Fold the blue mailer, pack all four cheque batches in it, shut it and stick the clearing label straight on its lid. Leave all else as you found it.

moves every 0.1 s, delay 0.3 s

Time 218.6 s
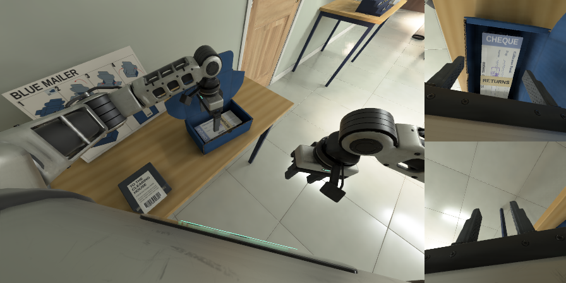C556 R559601285500600500402500521050e619550244 L492602341500600500457500590103e428562310 E512556

L472495471499509501500
L487498486499504500500
hold
L500501500
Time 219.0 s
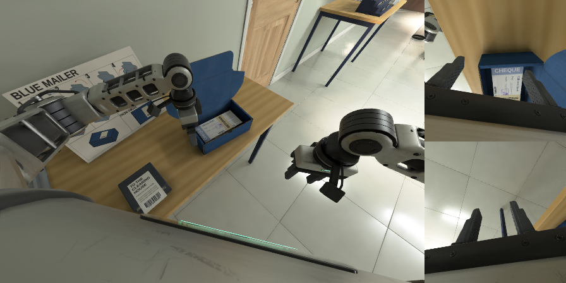C556 R559602285500600500402500521050e619550244 L475600325500600501474499596103e408559303 E512556

hold
B500500497
B501500489
B502500478
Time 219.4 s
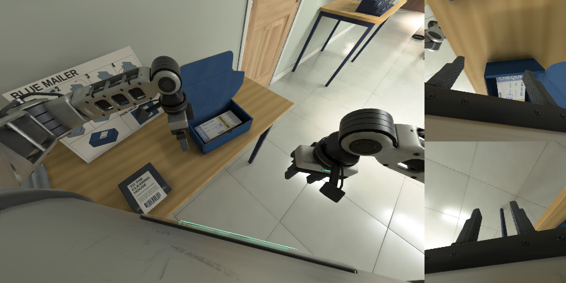C556 R559602285500600500402500521050e618550244 L472599321500600500477500597103e404558301 E512556

L501500500500501500500 B502500466
R501500500 B503500455
R501500499 B504500445
L501500500 B505500437
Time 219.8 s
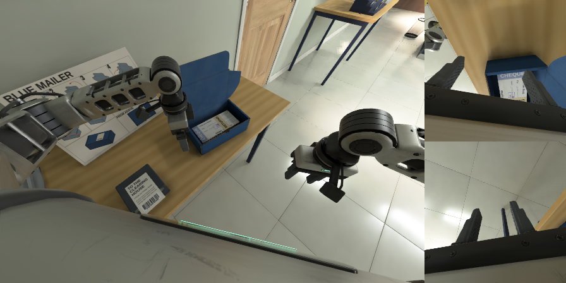C556 R559602285500600500402500521050e619550244 L472599321500600500477500597103e404558301 E512556

B505499431
B505499427
B505500425
B505500424
